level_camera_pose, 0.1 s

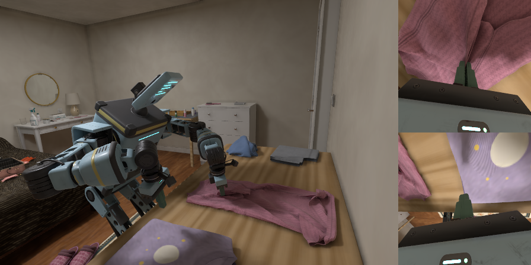R -147 418 690, 12 96 24, -41 26 -87, 0. L 85 514 928, 16 95 26, 12 25 -96, 3. Base. Camera 1333, -1 24 97, 100 4 0
R463605423512596524459526413000 L521629482516595526512525404003 B500500500

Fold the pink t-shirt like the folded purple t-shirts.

R463605422512597523459526413000 L521629481516595527513525404000
